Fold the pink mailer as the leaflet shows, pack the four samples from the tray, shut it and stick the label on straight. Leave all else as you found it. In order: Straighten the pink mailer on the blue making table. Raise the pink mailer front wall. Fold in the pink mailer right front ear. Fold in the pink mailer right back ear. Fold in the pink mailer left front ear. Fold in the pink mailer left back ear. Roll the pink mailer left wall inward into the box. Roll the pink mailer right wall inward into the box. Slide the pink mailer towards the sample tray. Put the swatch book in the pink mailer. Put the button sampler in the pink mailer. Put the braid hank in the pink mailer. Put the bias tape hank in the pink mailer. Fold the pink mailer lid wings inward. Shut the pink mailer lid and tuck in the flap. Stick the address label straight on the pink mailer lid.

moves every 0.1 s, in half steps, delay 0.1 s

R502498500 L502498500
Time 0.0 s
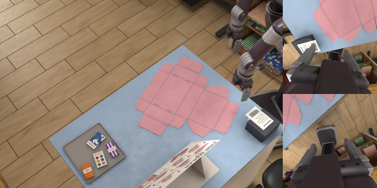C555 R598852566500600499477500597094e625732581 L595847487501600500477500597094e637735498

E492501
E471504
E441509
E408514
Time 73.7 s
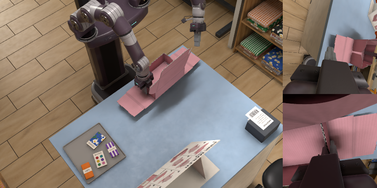C555 R481879514505600495428500431006e447766544 L553875587494576435439445442000e523772634

hold
hold
R496496502
hold
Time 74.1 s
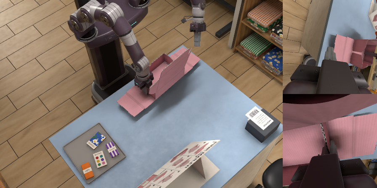C555 R481879514505600495428500431006e448766544 L553875587494576435439446442000e523772634

hold
hold
R500500500 L484524487
L470550476
L466558472
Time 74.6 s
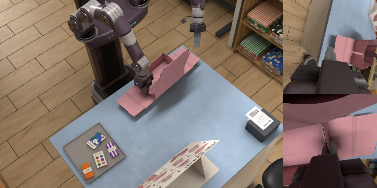C555 R480879514505600495428500431006e447766544 L552877586494576435439446442000e523773633

L470550476
L475528483
R499500502 L482502488
R496510502 L488488493
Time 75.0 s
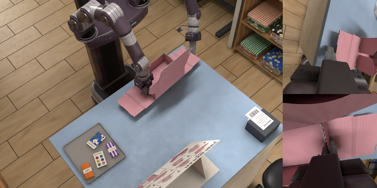C555 R481879514505600495428500431006e447766544 L547888580494576435439446442000e523780628

R496522502 L491486495
R499532502 L492488494
R499536502 L491488492
R499534502 L488490490
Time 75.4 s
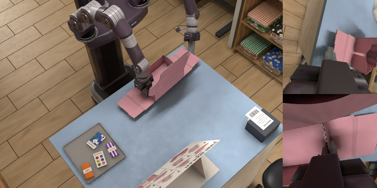C555 R480884514505600495428500431006e449769543 L545885579494576435439446442000e521778628

R499530502 L485488490
R499522502 L485482490
R499512502 L486474489
R499508502 L481464482
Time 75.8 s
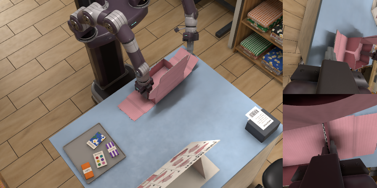C555 R481890514505600495428500431006e451774541 L543883577494576436440446441000e519776627

L475456477499500502525
L471454472
L470458471500502500540
Re504506501 L471470472500502500535e480474487
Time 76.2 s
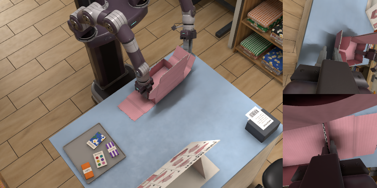C555 R481890514505600495428500431006e451774541 L538874573495576435440446441025e513769626

L473484473500500500540
L470494471499500502535
L459502465502502501500
L451504456507504501500
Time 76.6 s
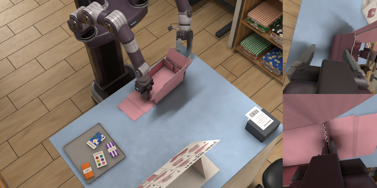C555 R481890514505600495428500431006e451774541 L533870567494576435440446441094e509765623

L446506452512506502500
L454512458512510504500
L460518463511512509500
L462516464511510509500
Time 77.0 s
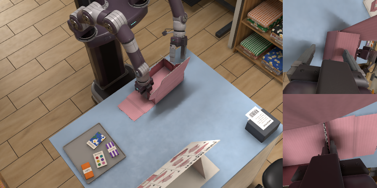C555 R481890514505600496428501430006e451774540 L523871558490580441439449440093e505764616

L461512466513508506483
L469510475520506498500
L481510485526506490474
L491514492530506485500
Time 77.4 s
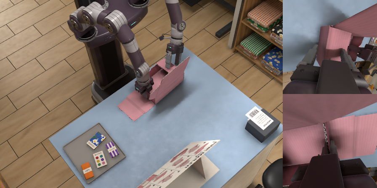C555 R481890514505600495428500431006e451774541 L516874551484586451437453438076e504765607

L497520497531504481496
L500526500531502481500
L503528503529502483496
L505530504527502486500
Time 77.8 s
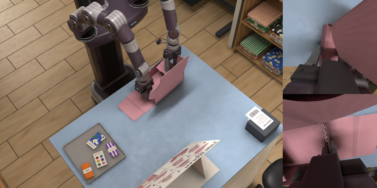C555 R481890514505600495428500431006e451774541 L515878550494596473430476433059e502762596

L506534505526500487494
L507534508523500488500
L507530508514500488497
L506526505
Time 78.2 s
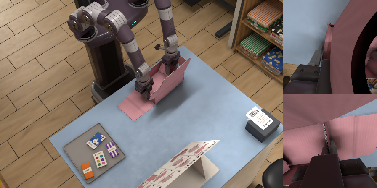C555 R481890514505600495428500431006e451774541 L516885551503600491428496431049e500767587

L505522504503500497500
L502514504
hold
hold
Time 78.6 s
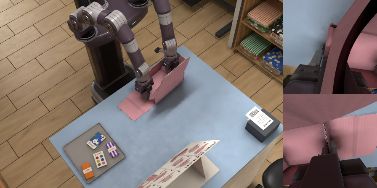C555 R481890514505600495428500431006e451774541 L517890552506600494428500431046e500770585

L500498500500500500497
hold
hold
hold
hold
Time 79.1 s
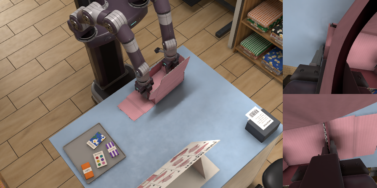C555 R481890514505600495428500431006e451774541 L517890552506600494428500431043e500770585

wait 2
L503496503
L505492504503498500493
L505490507504498498500
L505488507505500494492
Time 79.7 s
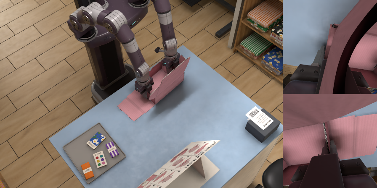C555 R481890514505600495428500431006e451774541 L517889552506600495429501430037e501770585

L505492507505500494500
L507496508505500497490
L511498512505500497490
L511500512
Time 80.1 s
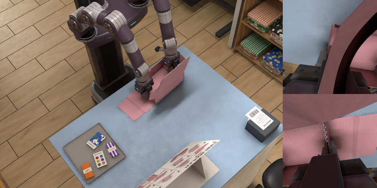C555 R481890514506600496428501431006e451774541 L518887553508600496428503430023e500769585

L508498509503500497490
L504498508503500497478
hold
hold
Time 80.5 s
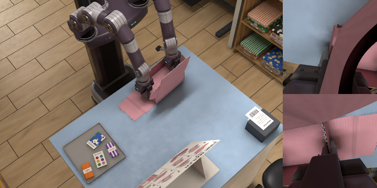C555 R481890514506600496428501430006e451774541 L519887554509600497428504431013e500768586

hold
L503500503503498497497
L503500503505498497500
L503504503
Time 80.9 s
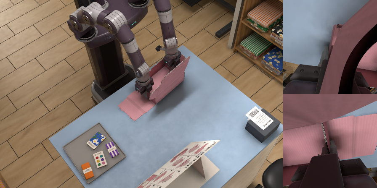C555 R481890514506600495428501431006e451774541 L519887554509600497428504431014e501768586

L503510503
L502514501
L500516503
L500522503
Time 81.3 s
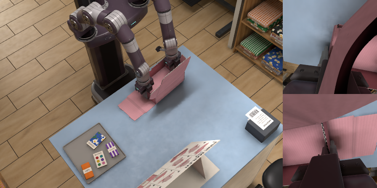C555 R481890514505600495428500431006e451774541 L520888554510599498428505431015e501769585

L500526503503498497506
L500528503504498498506
L502528504
L500520503503498497506
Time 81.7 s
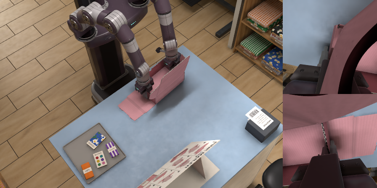C555 R481890514505600495428500431006e451774541 L520891554510600497428505431016e501771584

hold
L500512503504498498500
hold
hold
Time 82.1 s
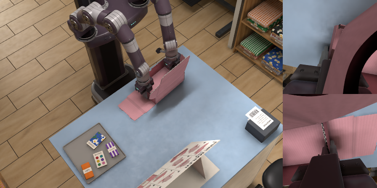C555 R481890514505600495428500431006e451774541 L520891554510599497428505430015e501772584

hold
R496500502 L500512503504498498490
R496494502500500500520
R496490502
R497480500 L502510504507498495493
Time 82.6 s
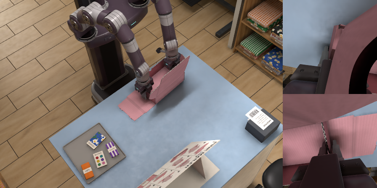C555 R481890514505600495428500431026e451774541 L519891554508600496428503431014e502772584

R498452499 L502510504507498495493
R498420499 L501510506507496495493
R498404499
R494406495500500500474
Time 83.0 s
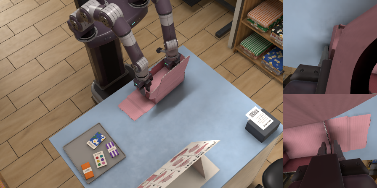C555 R480877514506600495428500431026e447766544 L519891554508600495428503431013e502772585

R473438476504502485500 L502510504508498493500
R450472457509504469500
R435488443510504462500
R434490439509504461500 L502508504
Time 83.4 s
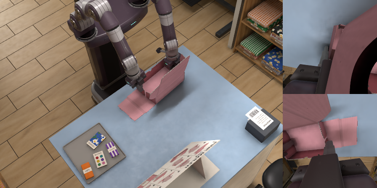C555 R473866508521598499428514432000e436756543 L519891554508600495428503431013e502772584

R434490442507504459500 L502494504
R437496444507506462500 L502478504
R439514445506506467500 L499462504
R442532448505506471500 L499456502
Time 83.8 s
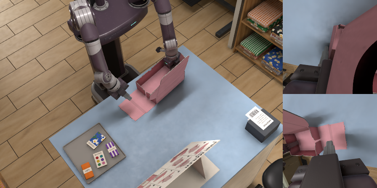C555 R459865493548588503433539437000e419759533 L520888554510599498429506430013e501770585

R442540448506508474500 L499458502
R445538453504508475500 L499466502
R466524472503504484500 L500480503
L500492503
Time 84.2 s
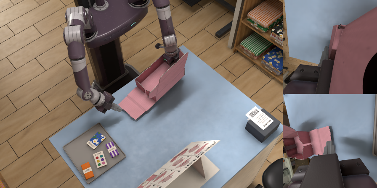C555 R446873482565576504439554442000e406772521 L519880554511599499429507430013e499764588

hold
hold
hold
R499500502
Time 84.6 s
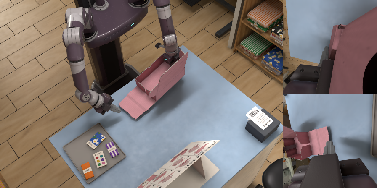C555 R446873482565576504440555442000e405774520 L520880554511599499429507430013e499764589

R507512508 L499498502497500500500
R519536521 L499498502495500503500
R527552530 L499500502495502503500
R529554531
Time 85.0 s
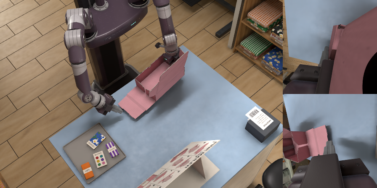C555 R449879484565576504440555442000e406776520 L519880554510599497428505430013e499763589

R523540526
R517514521
R513492516 L498504499
R510486513 L497514500
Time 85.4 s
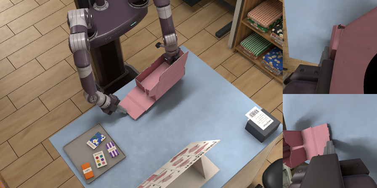C555 R453886489565576504439554442000e410781519 L519880554510599497428505431013e499763589

R507486508 L499526502
R507486508 L500534503
R508488509 L500538503
R510488513 L502534501
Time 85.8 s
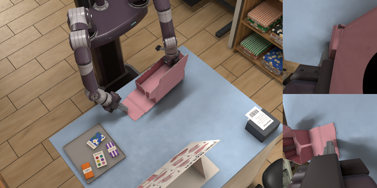C555 R455883490565576504440554442000e411779520 L519887554510600497428505431013e500767586

R510484513 L500526503
R511478512 L499518504
R514470514 L502512504
R521460519
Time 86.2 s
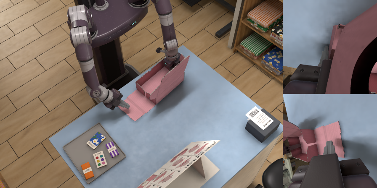C555 R457879492565576504440554442000e412776522 L519891554507600495428502431013e502771585

R525454523500500500525 L502508504
R529454528
R527462527500500500540
R525474523501500498535
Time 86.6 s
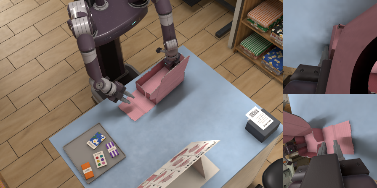C555 R463870498565576503439554442040e415768528 L519891554508600495428502431013e502772585

R527488527501498498540
R533498532500498500534
R540502540500498503500
R546502545502496510500
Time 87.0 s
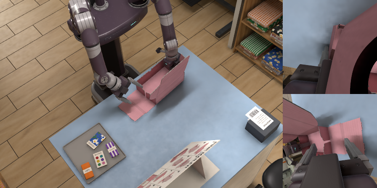C555 R469868504565576504440554441094e419764532 L519891553508600495428502431013e502772585

R545506544504492514500
R538512539508490512500
R535514533510492510500
R533512532507492511500
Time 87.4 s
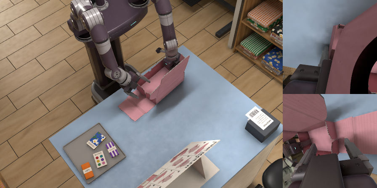C555 R478870513557581511438551441094e427764536 L519891553508600495428502431013e502772585

R529510528502492514482
R521508522495494522500
R511510512489494527468
R503514505483494530500
